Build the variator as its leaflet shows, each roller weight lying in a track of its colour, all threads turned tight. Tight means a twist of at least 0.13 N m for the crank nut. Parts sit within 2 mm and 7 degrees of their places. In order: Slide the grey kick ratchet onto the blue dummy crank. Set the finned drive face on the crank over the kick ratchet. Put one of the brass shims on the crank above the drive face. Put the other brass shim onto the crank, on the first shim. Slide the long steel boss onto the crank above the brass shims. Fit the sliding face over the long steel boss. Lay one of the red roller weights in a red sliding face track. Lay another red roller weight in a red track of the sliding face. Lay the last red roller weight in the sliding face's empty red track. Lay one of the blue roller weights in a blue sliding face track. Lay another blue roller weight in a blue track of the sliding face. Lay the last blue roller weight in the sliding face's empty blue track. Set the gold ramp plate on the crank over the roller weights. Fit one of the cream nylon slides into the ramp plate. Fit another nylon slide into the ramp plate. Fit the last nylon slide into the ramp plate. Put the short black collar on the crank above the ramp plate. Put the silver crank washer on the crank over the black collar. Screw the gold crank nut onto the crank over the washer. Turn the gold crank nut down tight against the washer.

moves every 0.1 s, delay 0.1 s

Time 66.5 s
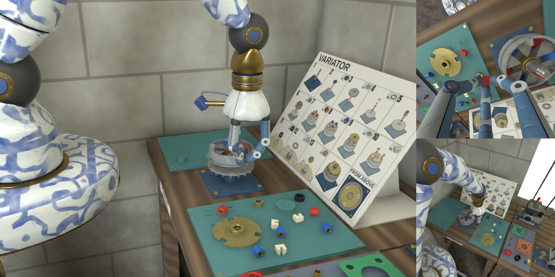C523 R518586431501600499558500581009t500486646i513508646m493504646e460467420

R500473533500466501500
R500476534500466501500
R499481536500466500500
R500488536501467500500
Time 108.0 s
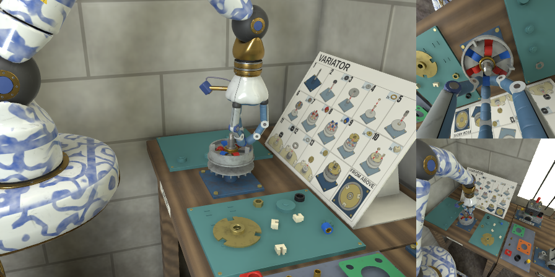C523 R520585452500600499560501580009t500487647i513508647m492505646e461470429

R500510500
hold
hold
R500501500
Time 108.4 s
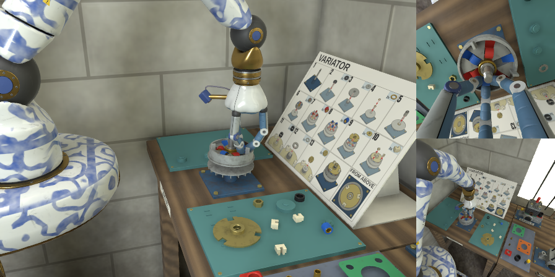C523 R520589452501600499559500581009t500487647i513508647m492505645e463472430

hold
hold
hold
Rt501508496i491491495m504497498
Rt500503499i497497499m502499500
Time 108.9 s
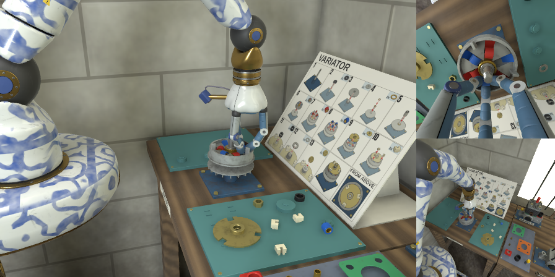C523 R520589452501600499559500581009t500487647i513508647m492505645e463472430

Rt500499500i501500500m499500500
Rt500499500i501501500m499501500
Rt500498500i502501500m498501500
Rt500497500i503501500m497502500
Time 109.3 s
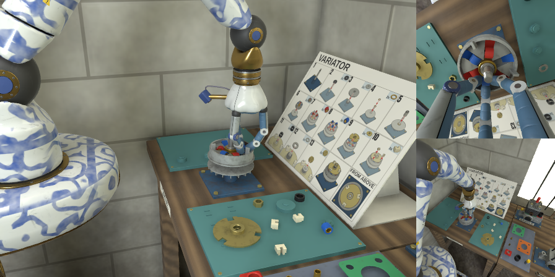C523 R520589452501600499559500581011t500485647i513509647m492505645e463472430

Rt500495500i505502500m495503500
Rt500495500i506502500m494504501
Rt500495501i506503501m493504502
Rt500495501i506503502m492505503
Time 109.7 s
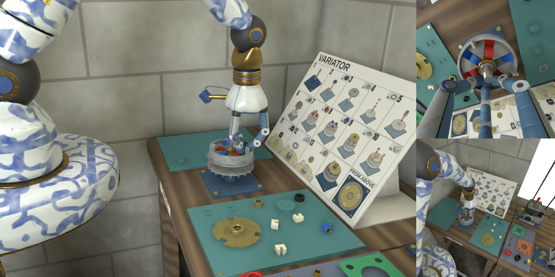C523 R520589452501600499559500581013t500484646i514509646m491505643e463472430

R500500500t500495501i506503502
R500495500t500494501i507503502m491505503
R500488499t500494502i507503503m491505504
R502478496t500497502i503501502
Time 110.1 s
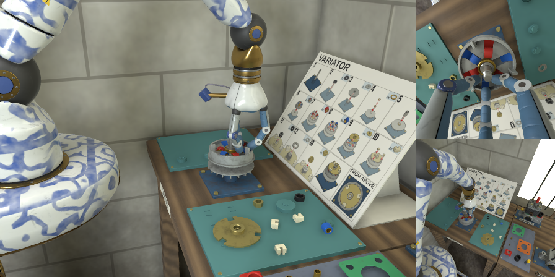C523 R520587452501600499559500581024t500479646i519512647m486509645e462471430

R506471492t500502500i497498500m499500501
R512475484500499501500t500504500i495497499m502499500
R518484476500498501500t500503499
R525496468500496500500
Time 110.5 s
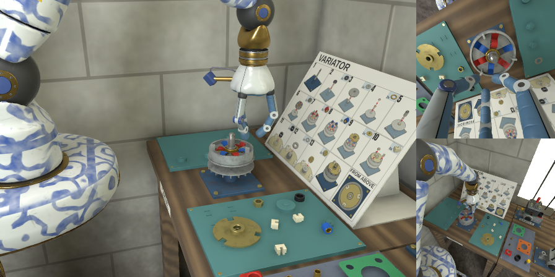C523 R523578448500600499559500581026t500480647i519511648m483510647e459468426

R529505462500495500500
R530513460500494500500
R530518460500493500500
R529521461500493499500
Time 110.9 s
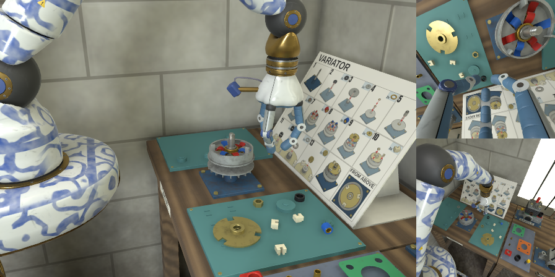C523 R536580431499600500552501586022t500481647i517510647m484510647e467472420

R529523462500493499500
R528524463500493499500
R527525463500493499500
R526525465499493499500
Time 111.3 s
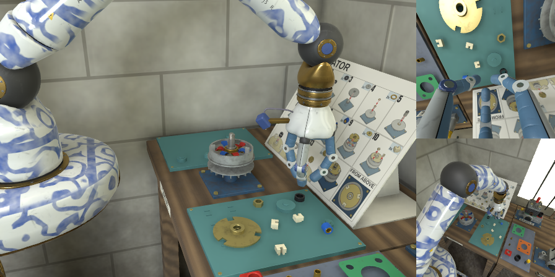C523 R547589417499600500543500590022t500481647i517510647m484510647e478482413

R523522470499494499500
R517517478500495499500
R510510486500497499500
R505504494
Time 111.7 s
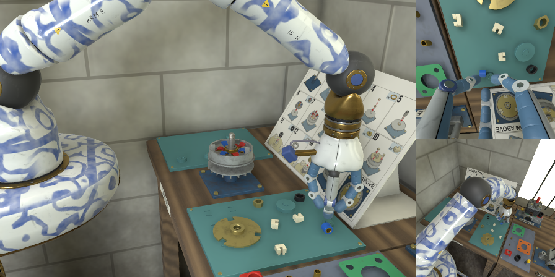C523 R557599403500600500534500594022t500481647i517510647m484510647e486493406

hold
R500500500
hold
hold
